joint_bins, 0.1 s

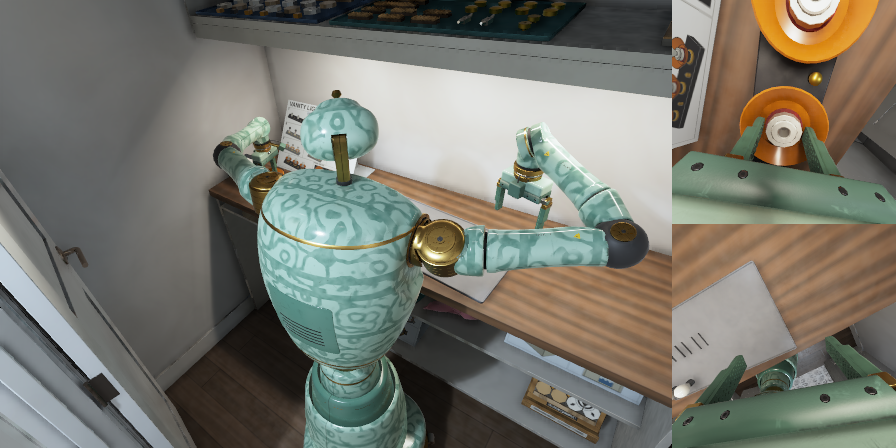R joints 127 74 -97 124 -118 130 -153, 370 -335 1087, -2 0 -100, -39 -92 1, 110. L joints 95 73 -97 55 125 -96 -75, 461 642 911, 1 -1 -100, -100 -7 -1, 54. Torso joints 296. Base. Camera -541 -443 1772, 62 48 -63, 54 -83 -10

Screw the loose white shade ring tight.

128 128 128 128 128 128 128 255 128 128 127 128 129 129 167 124 128 128 128 128
